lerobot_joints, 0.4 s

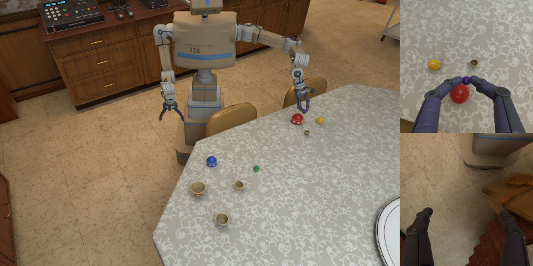R joints 28 -8 -3 89 -13 -115 -72, 432 -202 -4, 0 0 -100, 0 100 0, 126, tips 0 -74 146, 0 74 147. L joints 85 64 -73 73 -79 -30 -132, 486 606 134, 35 35 -87, 71 -70 0, 13, tips 0 14 146, 0 -15 147. Torso joints 441. Base. Camera 1722 41 1191, -70 -3 -71, -4 100 -1
{"right_j1.pos": 27.6, "right_j2.pos": -7.8, "right_j3.pos": -3.3, "right_j4.pos": 88.9, "right_j5.pos": -13.0, "right_j6.pos": -115.3, "right_j7.pos": -71.9, "right_grip.pos": 100, "right_thumb_x.pos": 0.0, "right_thumb_y.pos": -74.4, "right_thumb_z.pos": 146.1, "right_index_x.pos": 0.0, "right_index_y.pos": 73.7, "right_index_z.pos": 146.7, "left_j1.pos": 84.5, "left_j2.pos": 64.1, "left_j3.pos": -73.4, "left_j4.pos": 72.8, "left_j5.pos": -78.7, "left_j6.pos": -29.5, "left_j7.pos": -132.2, "left_grip.pos": 10, "left_thumb_x.pos": 0.0, "left_thumb_y.pos": 14.5, "left_thumb_z.pos": 146.1, "left_index_x.pos": 0.0, "left_index_y.pos": -14.7, "left_index_z.pos": 146.8, "t1.pos": 440.6, "forward.pos": 0.0, "left.pos": 0.0, "turn_left.pos": 0.0}

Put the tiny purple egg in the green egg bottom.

{"right_j1.pos": 27.6, "right_j2.pos": -7.8, "right_j3.pos": -3.3, "right_j4.pos": 89.0, "right_j5.pos": -13.0, "right_j6.pos": -115.4, "right_j7.pos": -71.9, "right_grip.pos": 100, "right_thumb_x.pos": 0.0, "right_thumb_y.pos": -74.4, "right_thumb_z.pos": 146.1, "right_index_x.pos": 0.0, "right_index_y.pos": 73.6, "right_index_z.pos": 146.8, "left_j1.pos": 80.3, "left_j2.pos": 57.8, "left_j3.pos": -76.3, "left_j4.pos": 57.9, "left_j5.pos": -66.2, "left_j6.pos": -27.3, "left_j7.pos": -142.5, "left_grip.pos": 0, "left_thumb_x.pos": 0.0, "left_thumb_y.pos": 12.8, "left_thumb_z.pos": 145.7, "left_index_x.pos": 0.0, "left_index_y.pos": -11.1, "left_index_z.pos": 145.4, "t1.pos": 440.5, "forward.pos": 0.0, "left.pos": -0.1, "turn_left.pos": 0.0}
